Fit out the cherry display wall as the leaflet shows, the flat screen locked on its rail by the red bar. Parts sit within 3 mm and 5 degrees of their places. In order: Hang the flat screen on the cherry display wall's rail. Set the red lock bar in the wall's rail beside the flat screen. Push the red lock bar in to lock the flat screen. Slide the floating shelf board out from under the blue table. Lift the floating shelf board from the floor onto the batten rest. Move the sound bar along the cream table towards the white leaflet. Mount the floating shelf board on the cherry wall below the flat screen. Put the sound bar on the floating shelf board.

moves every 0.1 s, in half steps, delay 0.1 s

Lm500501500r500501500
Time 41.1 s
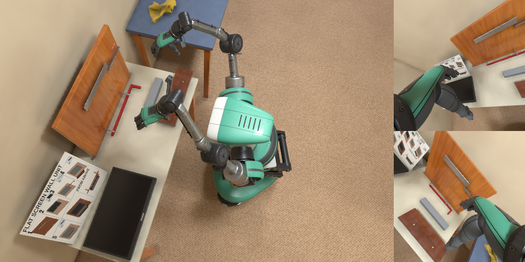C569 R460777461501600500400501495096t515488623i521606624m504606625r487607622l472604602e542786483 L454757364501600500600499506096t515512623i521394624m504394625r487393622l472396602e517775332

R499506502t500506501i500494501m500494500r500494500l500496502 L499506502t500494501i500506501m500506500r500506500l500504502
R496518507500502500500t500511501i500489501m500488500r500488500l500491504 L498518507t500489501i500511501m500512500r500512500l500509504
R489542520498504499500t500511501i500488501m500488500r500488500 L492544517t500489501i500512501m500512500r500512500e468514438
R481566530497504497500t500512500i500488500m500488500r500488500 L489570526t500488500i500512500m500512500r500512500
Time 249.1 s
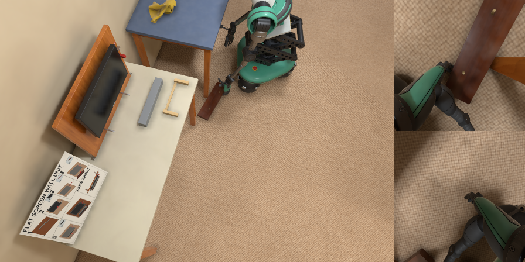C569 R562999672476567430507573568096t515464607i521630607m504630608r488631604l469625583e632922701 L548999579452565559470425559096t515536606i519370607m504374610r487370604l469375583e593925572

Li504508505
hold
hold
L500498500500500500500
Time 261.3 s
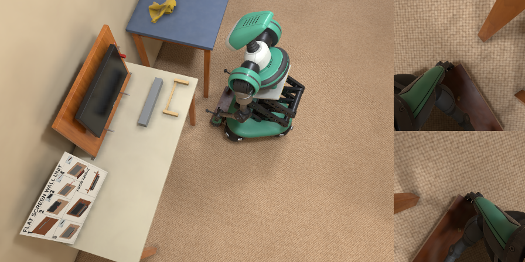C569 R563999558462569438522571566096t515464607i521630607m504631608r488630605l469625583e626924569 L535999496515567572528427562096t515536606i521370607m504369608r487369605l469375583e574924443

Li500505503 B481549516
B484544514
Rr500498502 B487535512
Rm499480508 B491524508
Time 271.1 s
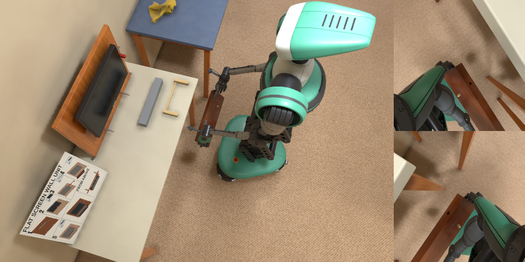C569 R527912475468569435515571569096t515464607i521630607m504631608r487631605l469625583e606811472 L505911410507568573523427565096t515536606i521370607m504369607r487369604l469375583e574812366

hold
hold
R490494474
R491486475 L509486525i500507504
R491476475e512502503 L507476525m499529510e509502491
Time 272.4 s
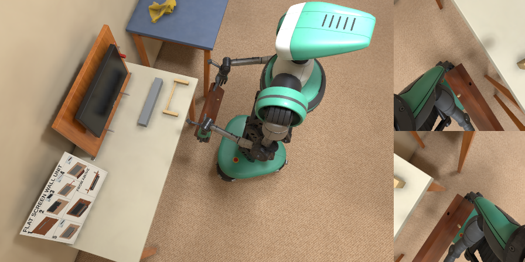C569 R526886475468570436516571569096t515464607i521629607m504631608r487631605l469625583e619810482 L504885410506568573522428566096t515536606i521371607m504369608r487369604l469375583e576810348

R477412478 L492410530
R475412478 L490412531i500505504
R470416478 L487416530
R464420479i499493505 L481420531i500505504m499529509
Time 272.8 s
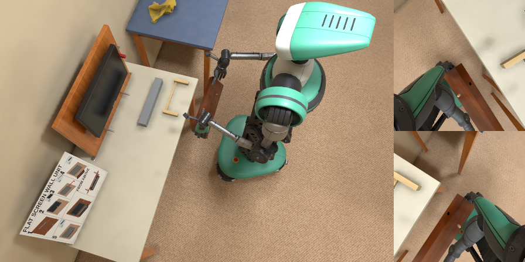C569 R523871476468570436516571569096t515464607i521629607m504631608r487631605l469625583e619810483 L501870411506568573522428566096t515536606i521371607m504369608r487369604l469375583e575810346

R454430481 L471432533
R441444485 L456444535i500505503
R425460490 L441460540
R415472492e422490507 L431472542
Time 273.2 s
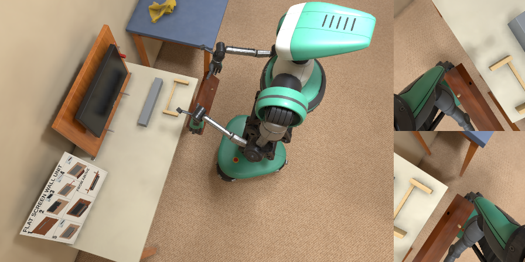C569 R515857477468570436517571569096t515464607i521630607m504631608r487631605l469625583e612810485 L494857413506568573522428566096t515536606i521370607m504369608r487369604l469375583e568810348

R417480491e424482521 L433480541
R427484489e435480521 L443482539
R448486486i498493505m499473509 L462486537
R465488481 L479488531m500529508
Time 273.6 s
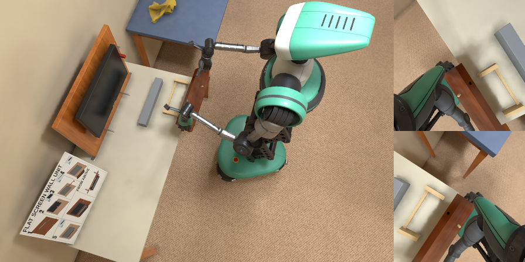C569 R498853481468570436516571569096t515464607i521630607m504631608r487631605l469625583e597807490 L477852416507568573522427565096t515536606i521370607m504369608r487369604l469375583e555808354

R480492476
L504494524i500504503
hold
hold
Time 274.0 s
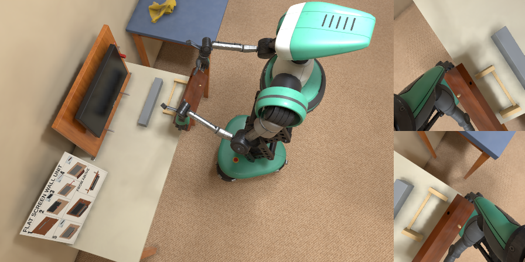C569 R496853482468570436516571569096t515464607i521630607m503631608r487631605l469625583e593805490 L475852417507568573522427565096t515536606i521370607m504370607r487369604l469375583e552806356

Lm499529509
Ri500492505m501472509 B505500500
B513500500
L507498525 B523501500
B530501500
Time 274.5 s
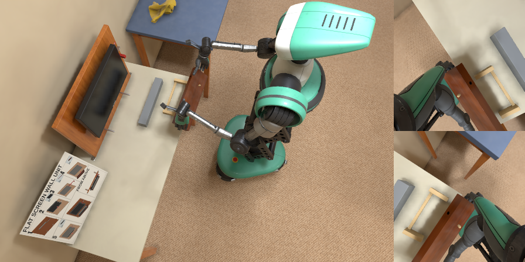C569 R494852482468570436516571569096t515464607i521630607m504631608r487631605l469625583e591805491 L473851417506568573522427565096t515536606i521370607m504369607r487369604l469375583e550806357

B536502500
Ri499493504 B537502500
B536501500
B531501500
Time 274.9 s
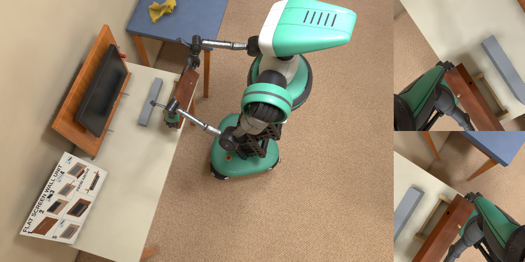C569 R480853486468570436516571569096t515464607i521630607m504631608r487631605l469625583e577805495 L459852421507568573522428565096t515536606i521370607m504369607r487369604l469375583e536807360

B524501500
Lm498529509 B515501499
Li499505503
Lm498529510
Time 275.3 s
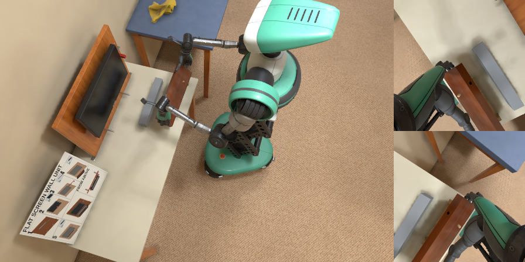C569 R469853489468570436517571569096t515464607i521630607m504631608r487631605l469625583e567805498 L448852425507568573522427565096t515536606i521370607m504369607r487369604l469375583e526806363

Li500505503
Ri498493504
hold
hold
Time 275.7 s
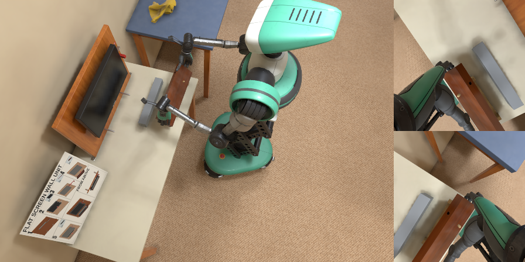C569 R470852489468570436516571569096t515464607i521630607m504631608r487631605l469625583e567805498 L449851424507568573522428565096t515536606i520370607m503369607r487369604l469375583e526806363

Rm500472509 Lm500529509
hold
hold
R497500475 L513500523
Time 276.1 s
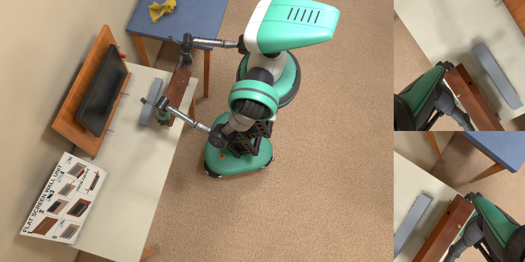C569 R470853489468570436516571569096t515464607i521629607m504631608r487631605l469625583e567805498 L448852424507568573522427565096t515536606i521370607m504369607r487369604l469375583e526807364

R499508474 L513508523
R501518473 L515518524
R501524473 L515524524
R497520473i499494504 L513522523
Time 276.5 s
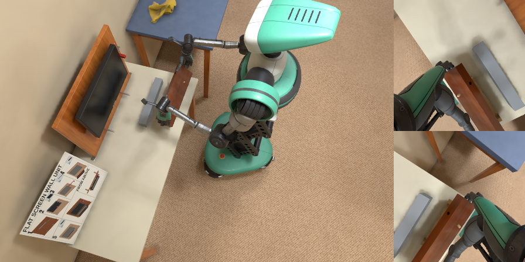C569 R471855489468570436516571569096t515464607i521629607m504630608r487631605l469625583e568806497 L449854424507568573522427565096t515536606i521370607m504369607r487369604l469375583e527807363

R490516474 L507516525e496500502
R483510477 L501510526
R479508479e485494500 L495508528m499529510
R477508478e483492506 L493508529
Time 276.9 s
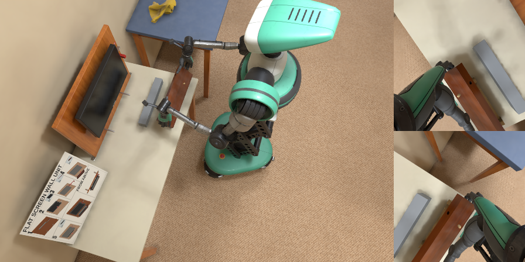C569 R470859489468570436516571569096t515464607i521630607m504630608r487631605l469625583e567806497 L449858424507568573522427565096t515536606i521370607m504369607r487369604l469375583e526807363

R478510479e483492506 L492508530e484494509
R479510479 L493508529r500500501
R481510478m500473509 L493508527
R480512476 L495510528
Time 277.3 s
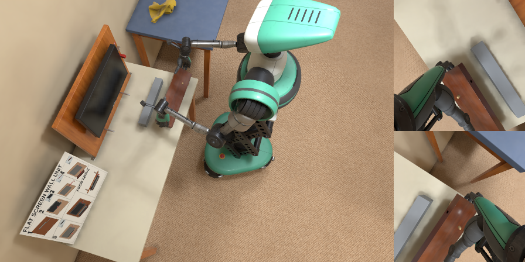C569 R467862490468570436517571569096t515464607i521629607m504630608r487631605l469625583e564804499 L446861425507568573522427565096t515536606i521370607m504369608r487369604l469375583e523805364

R481512478 L497510528
R485510476i500494504m499474509 L499508527r500502501
R487506475 L501504526m500528509
L505500526
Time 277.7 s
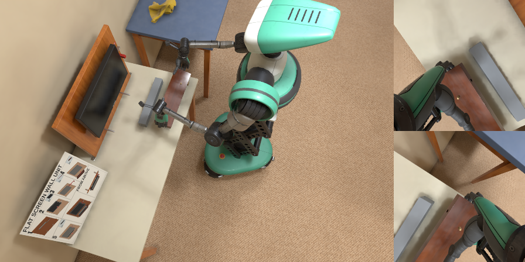C569 R465864491468570436516571569096t515464607i521629607m504630608r487631605l469625583e561803498 L443863426508568573522427565096t515536606i521370607m503369608r487368604l469375583e521804365

Ri500495504
Rm500475509
Lm501528509
Ri500494503 L507496525m501528510r501502501
R492500473m499475509 L505498526
R490502474 L505502526
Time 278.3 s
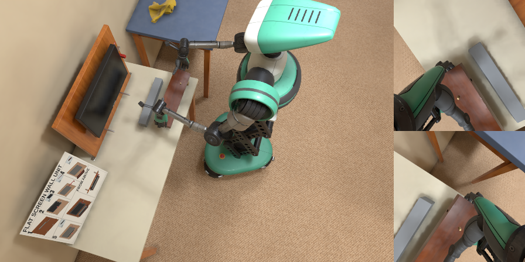C569 R464865491468570436516571569096t515464607i521630608m504630608r487631605l469625583e561803498 L443864426507568573522427565096t515536606i522370607m504369608r488369604l469375583e520804366

R487506475 L503504525r500502502
R487510475i500495503e489496500 L501506526
R487510475m499476509e491494504 L502508528r499502502
R488508474e493496503 L503506527i499504503e493496503
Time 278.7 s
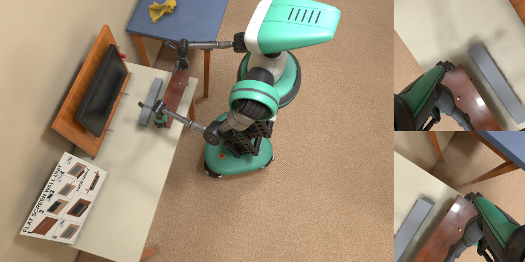C569 R463867491468570436516571569096t515464607i521629607m504630608r487631605l469625583e559802499 L442866426507568573522427565096t515536606i522371607m504370608r488369604l469375583e519804367

R490504474 L505504526
R490504474 L505502526
hold
Rm499476510
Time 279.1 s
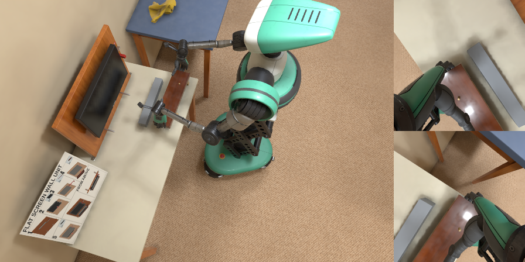C569 R463868492468570436516571569096t515464607i521630607m504630608r487631605l469625583e558801500 L441867427507568573522427565096t515536606i521371607m505370608r488369604l469375583e518803366

Rm500476510 Li499504502m499527509r499502501
hold
R493498475 L507496525
R495498478r501499500 L505496522i499503502
R496498482 L506496517
R498498490i500495503 L504496509i500503502
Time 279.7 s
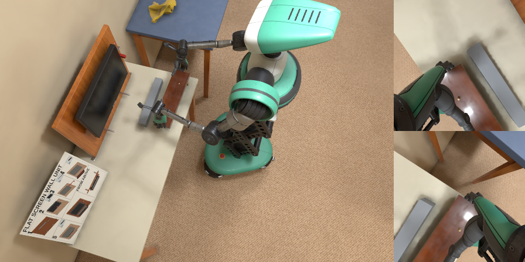C569 R462868492468570436516571569096t515464607i521629607m504630608r488631605l469625583e558801500 L441868426507568573522427565096t515536606i521371607m504370608r487369604l469375583e518803366

R500498500 L502494499
R504492509m500479508 L497488488m500525508r500500501
R507482516i501500500m500482506 L495482480i500498499m500521507r500499499
R509462520i500504498m500486504 L499464478m500515504
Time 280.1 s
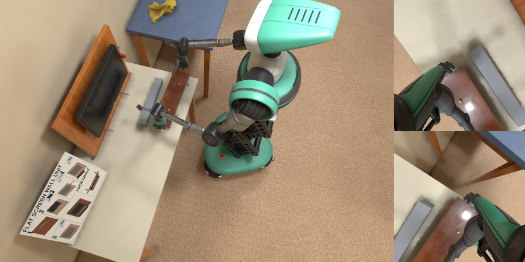C569 R463868494468568434516572567096t515464607i521625610m504621613r488630605l469625583e559801501 L440866423508566575522426563096t515536606i521374609m504381613r487370606l469375583e518803365

R513446518m500491502 L504444480i501497498m500509503
R516434517i500503498m500511496 L505434478m500484495r501499500
R514430511m500517494 L506432484m500478492
R510444507i500501499m500517492 L506444489m500482493
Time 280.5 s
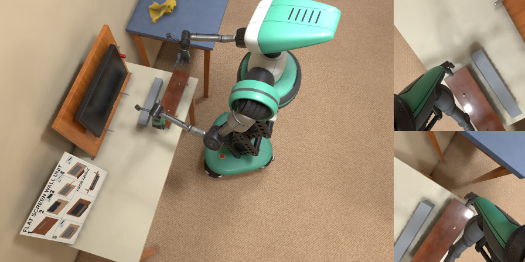C569 R466856498467566433515574566096t515464607i521629607m504616615r488630605l469625583e563801505 L441855419507565576522425562096t515536606i521370607m504384615r487369604l469375583e519803360

R506464504m500510495 L504464494m500490495
R503482501 L501482497
hold
hold
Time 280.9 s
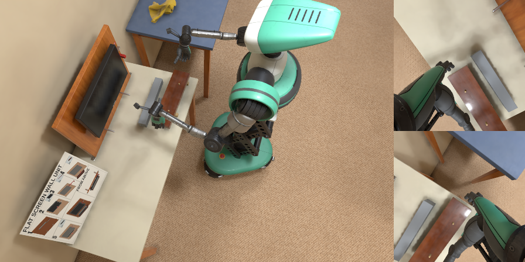C569 R467849498467566433515574566096t515464607i521630607m504630608r488630605l469625583e565801507 L441848418508564576521424562096t515536606i521370607m504370608r488369605l469375583e520803358

hold
Lt500500501i500501501
Lt500496505i500506506m500503503r500502501
Lt501489511i500514513m500509509r500507506l501503504
Lt500481514i500520515m500519514r499511510l501507508
Lt500481512i500515510m500520514r500520514l502515515
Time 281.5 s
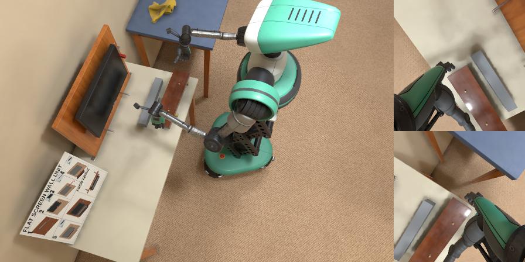C569 R467849498467566433515574566096t515464607i521630607m504630608r488630605l469625583e565801507 L441848418508564576521424562096t515532611i521375613m504373612r488371606l469375584e520803358

Lt501486507i500512506m500514508l502517515
Lt500493503m500508504r500511506
Lr500505503
Ll500503502
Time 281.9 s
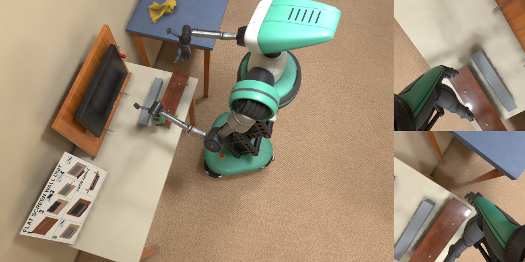C569 R467849498467566433515574566096t515464607i521630607m504630608r488630605l469625583e565801507 L441848418508564576521424562096t516513623i521393624m504392625r488390620l472393600e519803358

Rt500501500i500499501 Lr500502501
Rt500505505i500494507m500497503r499499501
Rt501512510i500488511m500491508r499493506l501497504
Rt501518514i500482514m500482514r499489510l501493508
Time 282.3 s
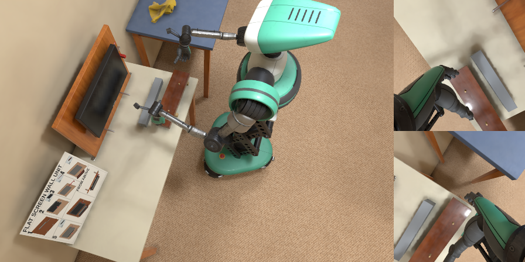C569 R467849498467566433515574566096t515464607i521629607m504630608r488630605l469625583e565801507 L441848418508564576521424562096t516512623i521394624m504394626r488393622l472396602e519803358

Rt500519511i500484510m500480513r500480515l502485515
Rt501513507i500487507r500484511l502483515
Rt499507503m500492504
Rr500495502l501493505
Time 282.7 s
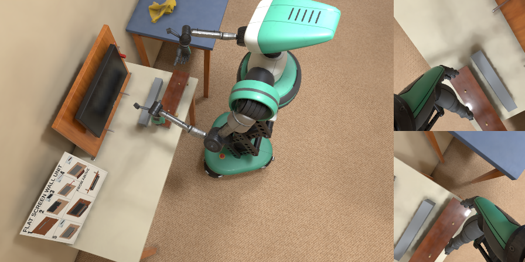C569 R467849498467566433515574566096t516485622i521608623m504609624r487612619l471612597e565801507 L441848418508564576521424562096t516512623i521394624m504394626r488393622l472396602e520803358

hold
R502502505 L502498504500502500500t499495501i500510501m500505499r500505500l500504502
R507504515 L505498511499506503500t499489501i500515501m500511499r500511500l501508504
R515510533 L509498525494514507500t500486501i500513501m500512500r500512500l501508504
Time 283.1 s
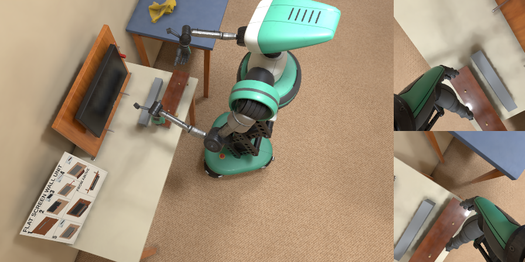C569 R467849499467566433515574566096t515488623i521606624m504606625r487608621l472605602e565801507 L441848418508564576522424562096t515511623i521396625m504395625r488394622l472397603e519803358

R525516555e520492526 L514496542492522510500t500494500i500505500m500506500r500510500
R532520576 L519492557489530514500t500495500i500502500m500506500r500505500l500502501
R538524588 L523492566486536517500t500493500i500505500m500503500r500503500l500503501
R542528593 L526494572485538520500t500498500i500501500l500501500e484496518
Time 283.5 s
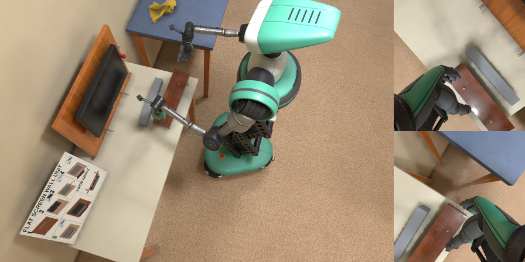C569 R472852509467566433515574566096t515488623i521606624m504606625r487608621l472605602e568799511 L444848426514569571536430562077t515499624i521409625m504406625r488408622l473404607e518803360

R543528595 L528494573485540520500m500501500l500502501
R540526589 L528494571485540520500l500501501
R536524580 L527492574485538520500
R531518563 L527492574484538518500
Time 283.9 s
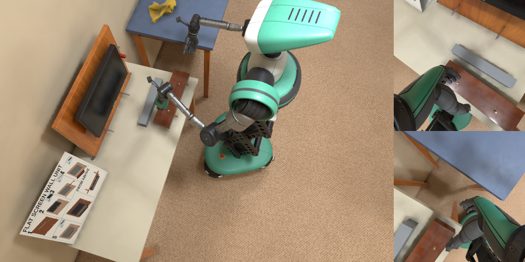C569 R480858528467566432515574565096t515488623i521606624m504606625r487608621l472605602e573797517 L450847440522579557562444555072t515497624i521410625m504409625r488409622l473406608e515802365

R519512542 L528492573484540518500
R510506522 L527492569486538517500
R504502509 L524494562490532516500
L520496548491526513500
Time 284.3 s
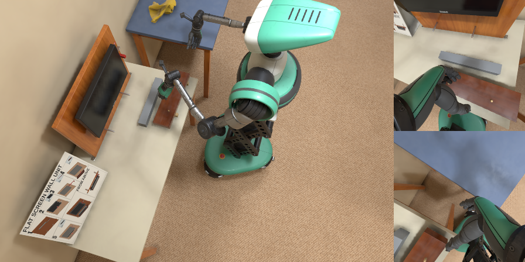C569 R485861538467566432515574565096t515488623i521606624m504606625r487608621l472605602e574796519 L456845455524588541582459540073t515497624i521410625m504409625r488409622l473407608e513800373

L513496534493518510500
L506496517498510505500
hold
L502500499500500500500
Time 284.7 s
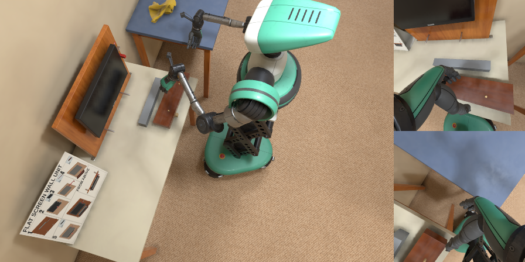C569 R485861539467566433515574565096t515488623i521606624m504606625r487608621l472605602e574796520 L459845463522592533590468529073t515497624i521410625m504409625r488409622l473407608e511799378

hold
hold
L500500500 B502501500
B507505500
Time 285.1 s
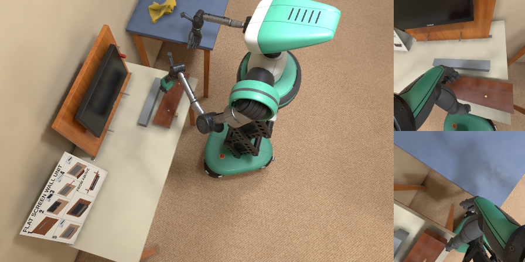C569 R485861539467566433515574565096t515488623i521606624m504606625r487608621l472605602e574796520 L459845463522592533590468529073t515497624i521410625m504409625r488409622l473407608e512799378

B514510500
B522516500
B529520500
B534524500
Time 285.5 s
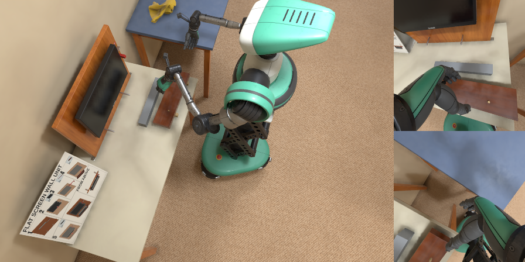C569 R478861536467566433515574565096t515488623i521606624m504606625r487608621l472605602e568796518 L452844461522592533590468529073t515497624i521410625m504409625r488409622l473407608e505799376

B537526500
B540528500
B540528500
B539527500
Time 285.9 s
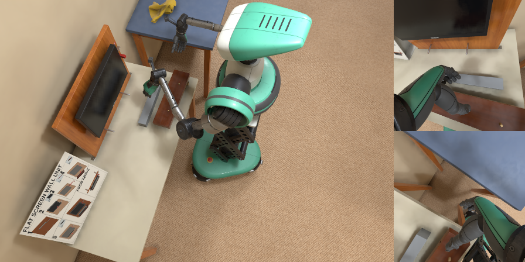C569 R458861531467566433515574565096t515488623i521606624m504606625r487608621l472605602e550796512 L433845455522592533590468529073t515497624i521410625m504409625r488409622l473407608e487799371

B536525500
B532522500
B526518500
B520514500
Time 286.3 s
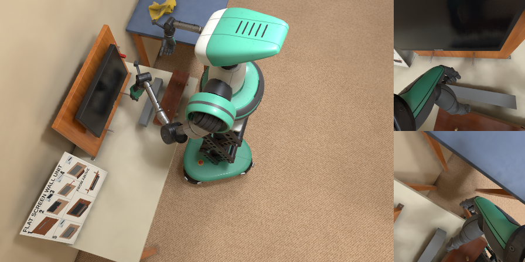C569 R441862525467566433515574566096t515488623i521606624m504606625r487608621l472605602e532796507 L415845449523592533590467529073t515497624i521410625m504409625r488409622l473407608e470799365

B512509500
R504498500
hold
hold
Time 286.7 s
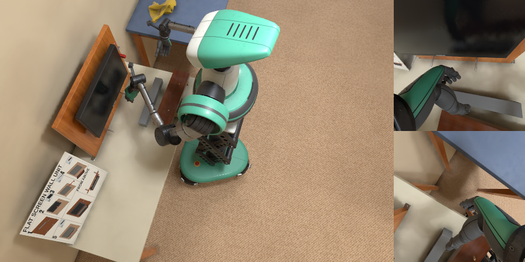C569 R436862524467566433515574566096t515488623i521606624m504606625r487608621l472605602e525796505 L410845448523592533590467529073t515497624i521410625m504409625r488409622l473407608e463799363

hold
hold
hold
hold
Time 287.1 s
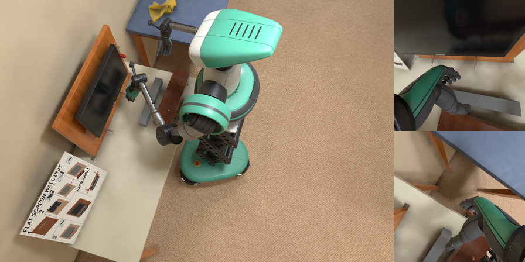C569 R436861524467566433515574565096t515488623i521606624m504606625r487608621l472605602e526796505 L411845448522592533590468529073t515497624i521410625m504409625r488409622l473407608e463799363

hold
hold
E503503
E522518
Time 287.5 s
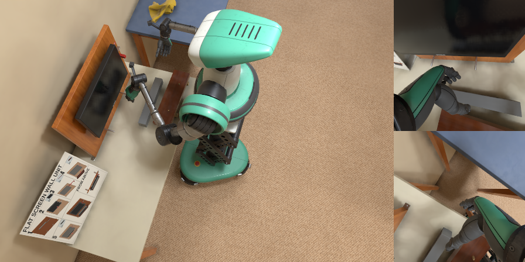C569 R436861524467566433515574565096t515488623i521606624m504606625r487608621l472605602e526796505 L411845448522592533590468529073t515497624i521410625m504409625r488409622l473407608e463799363

E552543
E585569
E605586
E605586
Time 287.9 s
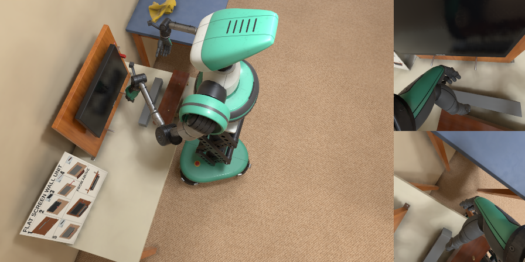C569 R436861524467566433515574565096t515488623i521606624m504606625r487608621l472605602e526796505 L411845448522592533590468529073t515497624i521410625m504409625r488409622l473407608e463799363

E584569
hold
hold
hold
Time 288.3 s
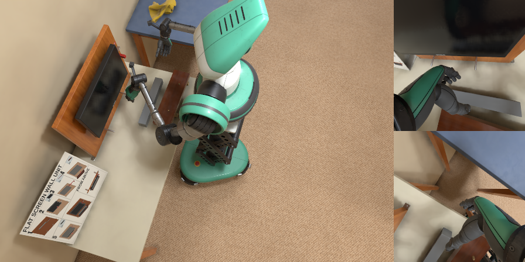C569 R436861524467566433515574565096t515488623i521606624m504606625r487608621l472605602e526796505 L411845448522592533590468529073t515497624i521410625m504409625r488409622l473407608e463799363

hold
hold
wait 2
L505506505498504502500
L510512512495510505500
